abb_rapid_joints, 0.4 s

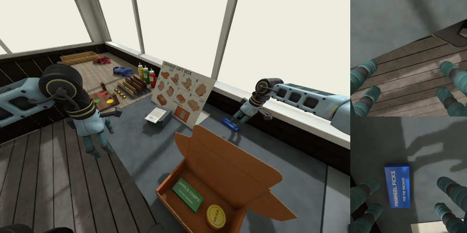R joints 104 40 -119 64 -67 69 67, 613 -293 88, 12 12 -99, -66 75 0, 67, tips 18 -42 131, 19 42 131, -19 42 131, -19 -42 131. L joints 112 78 -93 131 -74 101 -101, 347 275 192, 0 0 -100, -90 -43 0, 73, tips 18 45 130, 19 -45 131, -19 -45 131, -19 44 131. Torso joints 678. Base. Head 6 43. Camera 135 8 534, 73 7 -68, 10 -99 0
T_ROB_R: MoveAbsJ [104.5,39.9,-118.5,64.1,-67.3,69.1,67.1], vmax, fine, tool0;
T_ROB_R: g_MoveTo 67.3;
T_ROB_R: Set_thumb [18.4,-41.8,131.2];
T_ROB_R: Set_index [18.6,41.7,131.1];
T_ROB_R: Set_middle [-18.6,41.5,131.0];
T_ROB_R: Set_ring [-18.6,-42.4,131.3];
T_ROB_L: MoveAbsJ [111.9,78.4,-92.6,130.8,-74.3,101.1,-100.7], vmax, fine, tool0;
T_ROB_L: g_MoveTo 73.4;
T_ROB_L: Set_thumb [18.3,44.7,130.4];
T_ROB_L: Set_index [18.6,-44.9,131.0];
T_ROB_L: Set_middle [-18.6,-44.5,130.8];
T_ROB_L: Set_ring [-18.6,44.2,130.8];
Set_torso [678.0];
Set_base [0.0,0.0,0.0];
Set_head [5.7,42.9];

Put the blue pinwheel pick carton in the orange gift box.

T_ROB_R: MoveAbsJ [92.1,25.7,-115.2,38.8,-63.7,68.1,56.7], vmax, fine, tool0;
T_ROB_R: g_MoveTo 53.2;
T_ROB_R: Set_thumb [18.4,-34.1,131.2];
T_ROB_R: Set_index [18.6,34.3,131.2];
T_ROB_R: Set_middle [-18.6,34.0,131.0];
T_ROB_R: Set_ring [-18.6,-35.5,131.3];
T_ROB_L: MoveAbsJ [111.9,78.5,-92.6,130.9,-74.2,101.1,-100.6], vmax, fine, tool0;
T_ROB_L: g_MoveTo 73.8;
T_ROB_L: Set_thumb [18.4,45.7,130.4];
T_ROB_L: Set_index [18.6,-45.2,131.0];
T_ROB_L: Set_middle [-18.6,-45.5,130.5];
T_ROB_L: Set_ring [-18.6,44.4,130.8];
Set_base [-0.1,0.2,0.0];
